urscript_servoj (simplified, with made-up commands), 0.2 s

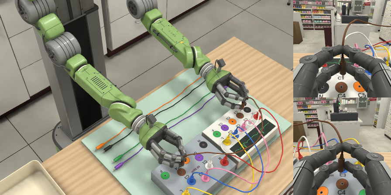R joints -3 -4 35 51 1 4 88, 738 -159 135, 100 6 -7, 6 -100 -1, 0, tips 18 -5 148, 18 6 149, -18 9 147, -18 -13 147. L joints -4 -9 39 53 -1 3 90, 718 156 136, 100 -6 -7, -6 -100 0, 0, tips 18 7 148, 18 -5 148, -18 -9 147, -18 13 147. Torso joints 815. Base. Camera 1128 -628 1082, -50 44 -75, 67 75 -1
right: servoj([-0.0595, -0.0617, 0.6159, 0.8877, 0.0090, 0.0664, 1.5358])
right: rq_move(255)
right: set_thumb([0.018, -0.005, 0.148])
right: set_index([0.018, 0.006, 0.149])
right: set_middle([-0.018, 0.009, 0.147])
right: set_ring([-0.018, -0.013, 0.147])
left: servoj([-0.0644, -0.1606, 0.6869, 0.9220, -0.0240, 0.0598, 1.5663])
left: rq_move(255)
left: set_thumb([0.018, 0.007, 0.148])
left: set_index([0.018, -0.005, 0.148])
left: set_middle([-0.018, -0.009, 0.147])
left: set_ring([-0.018, 0.013, 0.147])
set_torso([0.815])
set_base([0.000, 0.000, 0.0000])

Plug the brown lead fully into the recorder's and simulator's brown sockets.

right: servoj([-0.0584, -0.0266, 0.5498, 0.8608, -0.0464, 0.1981, 1.5131])
right: set_thumb([0.018, 0.004, 0.144])
right: set_index([0.018, -0.009, 0.142])
right: set_middle([-0.018, -0.004, 0.142])
right: set_ring([-0.018, -0.002, 0.143])
left: servoj([-0.0629, -0.1282, 0.6266, 0.8941, -0.0426, 0.1845, 1.5225])
left: set_thumb([0.018, -0.003, 0.143])
left: set_index([0.018, 0.007, 0.141])
left: set_middle([-0.018, 0.003, 0.142])
left: set_ring([-0.018, 0.002, 0.143])
set_base([0.000, 0.000, 0.0001])
